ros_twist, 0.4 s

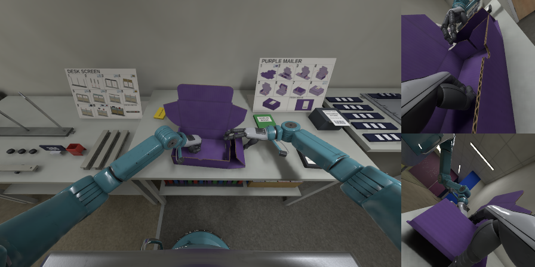R 513 -158 62, 6 63 -77, 7 77 64, 96, tips 15 -14 122, 21 106 124, 4 106 126. L 517 33 -6, 10 3 -99, -60 80 -4, 0, tips 34 -66 101, 21 -42 64, 5 -40 64. Base. Head 0 50. Camera 150 0 560, 64 0 -76, 0 -100 0

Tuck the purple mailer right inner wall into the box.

right_twist: {linear: {x: 0.006, y: 0.051, z: 0.034}, angular: {x: -0.17, y: 0.02, z: 0.00}}
right_gripper: {position: 0.096}
right_thumb: {thumb_x: 0.000, thumb_y: 0.000, thumb_z: 0.000}
right_index: {index_x: 0.000, index_y: 0.000, index_z: 0.000}
right_middle: {middle_x: 0.000, middle_y: 0.000, middle_z: 0.000}
left_twist: {linear: {x: 0.000, y: 0.000, z: 0.000}, angular: {x: 0.00, y: 0.00, z: 0.00}}
left_gripper: {position: 0.000}
left_thumb: {thumb_x: 0.000, thumb_y: 0.000, thumb_z: 0.000}
left_index: {index_x: 0.000, index_y: 0.000, index_z: 0.000}
left_middle: {middle_x: 0.000, middle_y: 0.000, middle_z: 0.000}
cmd_vel: {linear: {x: 0.000, y: 0.000}, angular: {z: 0.000}}
head: {pan: 0.00, tilt: 0.00}
